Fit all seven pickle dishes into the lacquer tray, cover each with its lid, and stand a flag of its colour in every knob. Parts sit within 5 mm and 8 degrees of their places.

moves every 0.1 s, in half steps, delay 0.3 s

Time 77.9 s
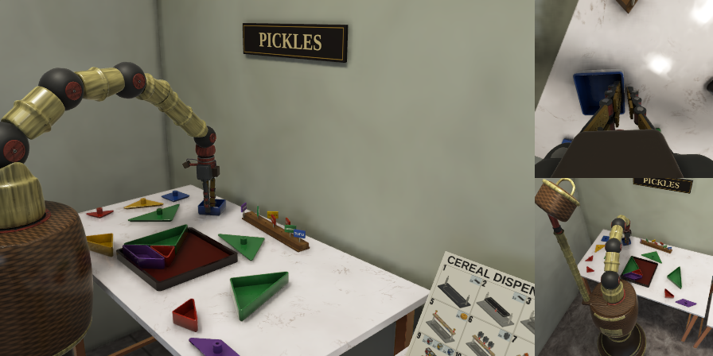C518 R443677717500600500478500402012e393547646

hold
hold
R499496496
hold
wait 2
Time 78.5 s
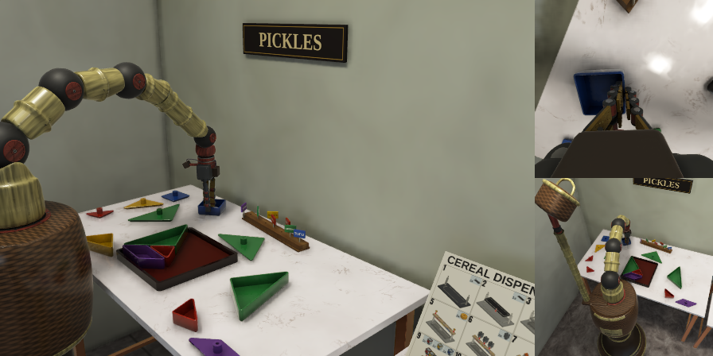C518 R443677717500600500478500402004e393547646

hold
R499488490
R499478480
R500454454
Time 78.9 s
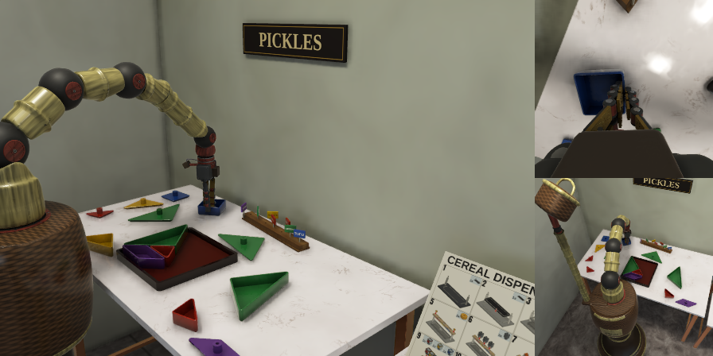C518 R443677717500600500478500402003e393547646

R500434430500498500500
R498424409
R496432400500498500500
R496452391
